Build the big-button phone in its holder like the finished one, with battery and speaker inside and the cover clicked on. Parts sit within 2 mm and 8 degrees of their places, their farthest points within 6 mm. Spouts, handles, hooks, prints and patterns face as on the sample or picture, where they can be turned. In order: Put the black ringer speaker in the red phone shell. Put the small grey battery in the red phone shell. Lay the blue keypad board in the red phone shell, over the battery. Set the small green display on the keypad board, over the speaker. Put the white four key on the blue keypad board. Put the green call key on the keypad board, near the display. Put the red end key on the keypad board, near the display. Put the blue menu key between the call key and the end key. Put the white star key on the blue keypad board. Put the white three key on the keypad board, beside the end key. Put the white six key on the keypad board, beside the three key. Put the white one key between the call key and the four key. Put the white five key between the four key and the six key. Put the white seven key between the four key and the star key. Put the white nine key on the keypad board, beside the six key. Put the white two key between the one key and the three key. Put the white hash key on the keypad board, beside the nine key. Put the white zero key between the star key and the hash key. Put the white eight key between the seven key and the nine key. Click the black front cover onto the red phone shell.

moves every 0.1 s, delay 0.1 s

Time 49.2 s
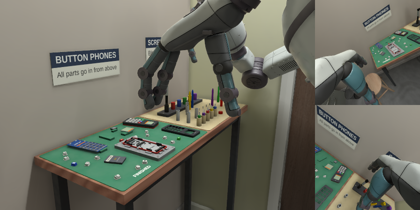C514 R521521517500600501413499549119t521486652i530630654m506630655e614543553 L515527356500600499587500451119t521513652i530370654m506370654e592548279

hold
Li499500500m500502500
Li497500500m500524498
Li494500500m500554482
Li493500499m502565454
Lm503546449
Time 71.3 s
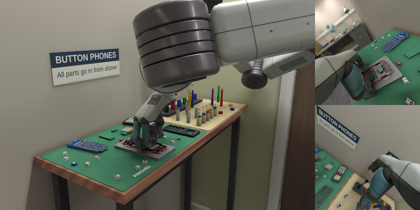C514 R521521517500600501413499549119t521486652i530630654m506630655e614543553 L494582435500600500555500584020t524471633i525413636m509446588e508504349

hold
L500498500
L500496500e499492502
L500493500e498486502
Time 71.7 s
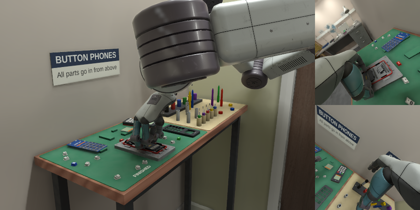C514 R521521517500600501413499549119t521486652i530630654m506630655e614543553 L494582435500600500555500584020t524470633i525414635m509446592e508504349

L500491500t501499500i500501500m500500501e497483502
L499492501500500501500t500495500i500505500e497485503
L495493503501499502500e497485504
L490494507502499503500i500505500e497484507
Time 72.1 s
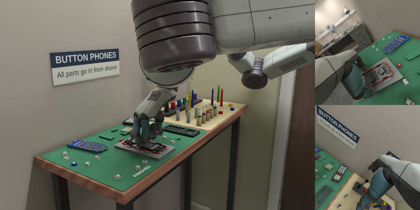C514 R521521517500600501413499549119t521486652i530630654m506630655e614543553 L493579435499600500555501584016t524467633i526417635m509446593e507498350

L487496509502499504500t500498500i500505500e498491508
L484496512503499506500e498495508
L483498512504498507500t500498500i500505500
L482500512504498507500t500497500i500505500
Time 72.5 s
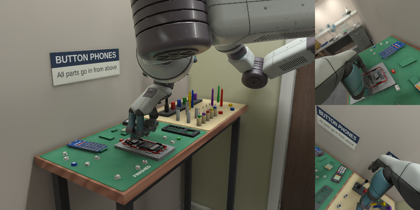C514 R521521517500600501413499549119t521486652i530630654m506630655e614543553 L487577439492600504553501585010t524464633i526422635m509446593e506494353

L482500513504498506500t500497500i500505500
L484502512503499506500t500497500i500505500
L487504510502499505500t500496500i500505500
L491505506502499504500t500496500i500505500
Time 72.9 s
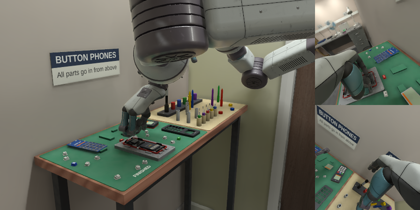C514 R521521517500600501413499549119t521486652i530630654m506630655e614543553 L480577444484598508551501586003t524461633i527428635m509446593e505495356

L494504504t500496500i500505500e500501503
L497503501501500502500t500496500i500504500e500499502
Lt500495500i500503500e500499500
L501501500t500495500
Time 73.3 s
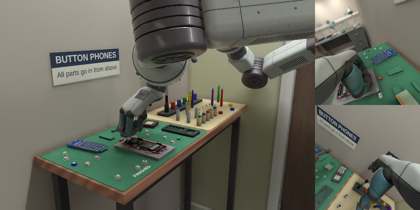C514 R521521517500600501413499549119t521486652i530630654m506630655e614543553 L478579446481598509550502586000t524456633i528434636m509446593e505496358

Lt500495500
Lt500495500
Lt500499499i500502499
Lt501499498m500500497
Lt501499498m500501496
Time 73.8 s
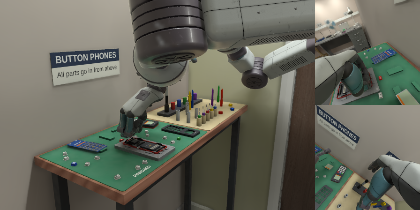C514 R521521517500600501413499549119t521486652i530630654m506630655e614543553 L478579446481598509550502586000t524451634i528434636m509446593e505496358

Lm500501496
L500501500t500498499m500500496
L500504500
L500506500m500499498
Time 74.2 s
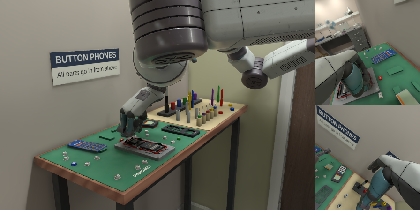C514 R521521517500600501413499549119t521486652i530630654m506630655e614543553 L478579446481598509550502586000t524452633i528435635m509447588e505496358

L500506500m500499498
L500504500
L500503500
L501502499
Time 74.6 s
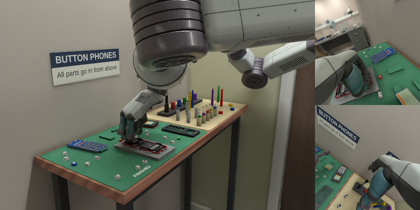C514 R521521517500600501413499549119t521486652i530630654m506630655e614543553 L478581446481598509550502586000t524452633i528435635m509445585e505497358

hold
L502500499
hold
L502500499
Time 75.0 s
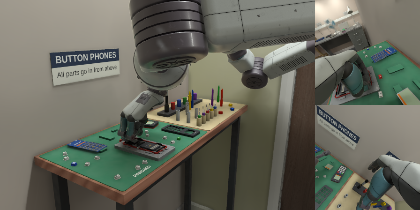C514 R521521517500600501413499549119t521486652i530630654m506630655e614543553 L478582446481598509550502586000t524452633i528435635m509445585e505497358

L502500499
L502500499
L502500499
hold
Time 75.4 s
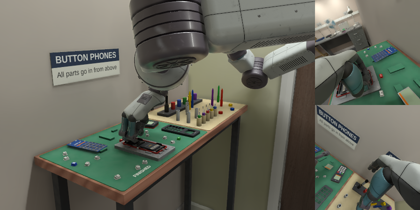C514 R521521517500600501413499549119t521486652i530630654m506630655e614543553 L479582445481598509550502586000t524452633i528435635m509445585e505498357

L502500499
hold
L502500499
hold
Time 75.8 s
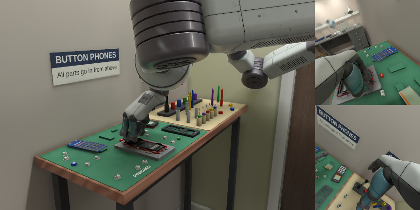C514 R521521517500600501413499549119t521486652i530630654m506630655e614543553 L480582445481598509550502586000t524452633i528435635m509445585e506498357

hold
hold
L500498500
L500496500e499494500
L500493500
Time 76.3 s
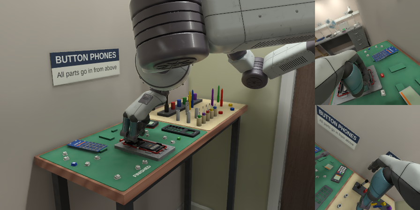C514 R521521517500600501413499549119t521486652i530630654m506630655e614543553 L480582445481598509550502586000t524452633i528435635m509445585e506498357

L500491500500501499500
L499491500499504499500t500505501i499494500m500500502
L497492500499508499500t500515502i498481501m500500503
L493494499499515498500t500523500i497474500
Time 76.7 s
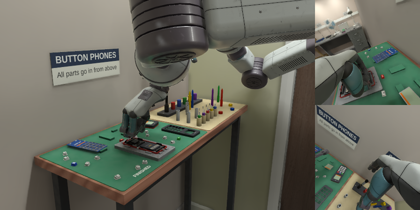C514 R521521517500600501413499549119t521486652i530630654m506630655e614543553 L480579445481598510551501586000t524452633i528435635m509445585e505495356

L489494498498523497500m500500506e503485479
L488495498497529497500t500511499e505485474
L487495499497531497500t500504500e506485473
L487496499497532497500e507486473
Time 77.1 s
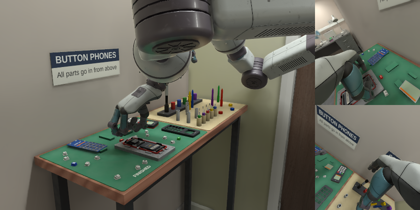C514 R521521517500600501413499549119t521486652i530630654m506630655e614543553 L477576445488599511574502567027t524475633i525409635m509446592e506490349

L487498500496533497500
L487498500496533498500
L486499500496533498500
L486499499496533499500e509493475
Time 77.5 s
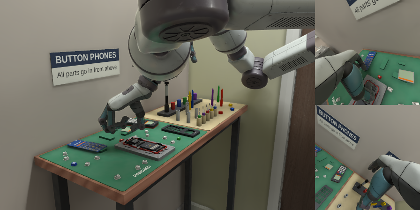C514 R521521517500600501413499549119t521486652i530630654m506630655e614543553 L473575444496600508594501533029t524476633i525408635m509445593e509486339

L487501499496532499500e508491478
L489501500497529500500e507493482
L491502500498524500500e505495488
L494501500499517501500e504497491
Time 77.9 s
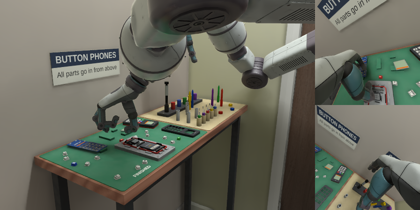C514 R521521517500600501413499549119t521486652i530630654m506630655e614543553 L467575444500600501599500484029t524476633i525408635m509445593e512483331

L496502500500511500500
L498502500500505500500
hold
hold
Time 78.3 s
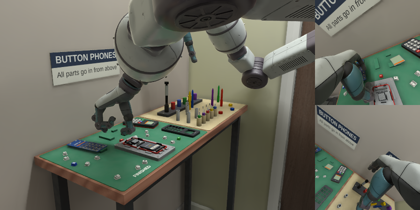C514 R521521517500600501413499549119t521486652i530630654m506630655e614543553 L465576444500600500594500467029t524476633i525408635m509445593e513482329

hold
hold
L505499500500502500500t500497500i500503500
L511499499500504500500t500493500i500506500
L520501498500508500500t500490500i501509500
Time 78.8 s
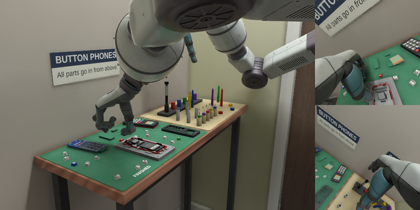C514 R521521517500600501413499549119t521486652i530630654m506630655e614543553 L466576444500600500594500466027t524475633i525410635m509445593e513482329

L528504498500512500500t500490500i501505500
L531506497500513500500i500505500
L529507498500512500500t500505499i500502499e506501487
L521507498500509499500t501502498i501506498m500500498e504500492
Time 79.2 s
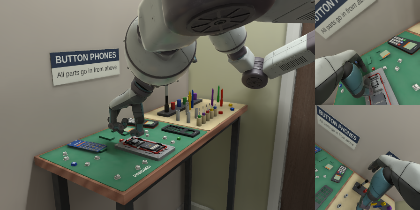C514 R521521517500600501413499549119t521486652i530630654m506630655e614543553 L477577443500600500587500452012t524464634i526417635m509445593e515483324

L513506500500506499500t500503500i500502500m499500500e502501496
L506506500t500498501i500501501e501502497
L502507500t500496501m500500501e500502499
L500506499t500499500i500501500e500501499
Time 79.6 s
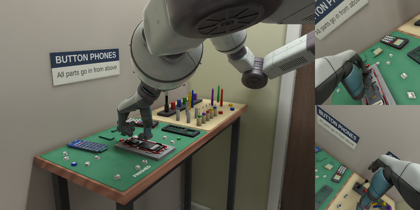C514 R521521517500600501413499549119t521486652i530630654m506630655e614543553 L482580443500600500584500445014t524467633i526420635m508445593e516484321

L500505500t500495498i501506498m500500498e499501502
L501504500t500499500i500500499m500500501
L500503500t500499500i500501500m500500501
L500502500t500500501i500497501
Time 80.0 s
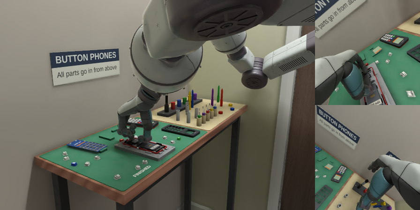C514 R521521517500600501413499549119t521486652i530630654m506630655e614543553 L482582443500600500584500445009t524463633i526422634m508446592e516484322

L500502500i500498501
L500502500
hold
hold
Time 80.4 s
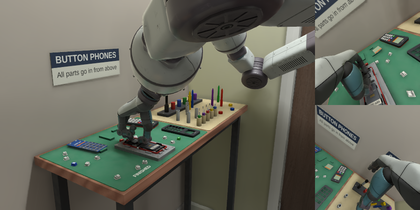C514 R521521517500600501413499549119t521486652i530630654m506630655e614543553 L482582443500600500584500445010t524463633i526421635m509445593e516485322

Li499499501
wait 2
L500502500
L500501500
hold
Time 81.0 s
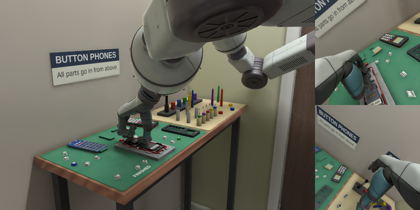C514 R521521517500600501413499549119t521486652i530630654m506630655e614543553 L482582443500600500584500445010t524463634i526421635m509445593e516485322

L501500499
hold
L502501499
L502501499
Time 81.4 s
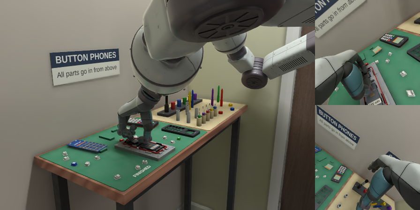C514 R521521517500600501413499549119t521486652i530630654m506630655e614543553 L482582442500600500584500445010t524463634i526420635m509445593e516485321

L503501499i500499500
L502501499
L502501499
L502500499
